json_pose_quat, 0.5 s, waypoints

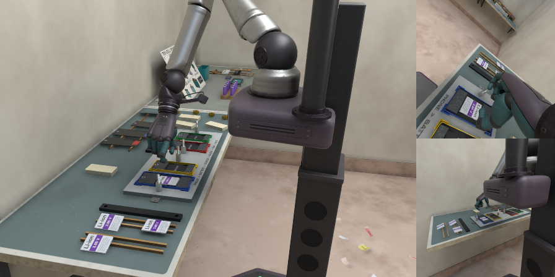R 336 111 98, 0 0 -100, -13 99 0, 30, tips 16 15 107, 16 78 108, 6 44 74, -10 41 66, -22 39 60. Base. Camera -99 981 573, 31 -87 -39, -94 -34 1
{"arm": {"position": [0.336, 0.111, 0.098], "rotation": [0.000, 0.064, -0.998, 0.002], "gripper": 0.030, "thumb": [0.016, 0.015, 0.107], "index": [0.016, 0.078, 0.108], "middle": [0.006, 0.044, 0.074], "ring": [-0.010, 0.041, 0.066], "little": [-0.022, 0.039, 0.060]}, "base": [0.000, 0.000, 0.000]}

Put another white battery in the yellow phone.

{"arm": {"position": [0.358, 0.314, 0.095], "rotation": [-0.002, 0.080, -0.993, 0.087], "ring": [-0.010, 0.041, 0.065], "little": [-0.021, 0.039, 0.059]}}
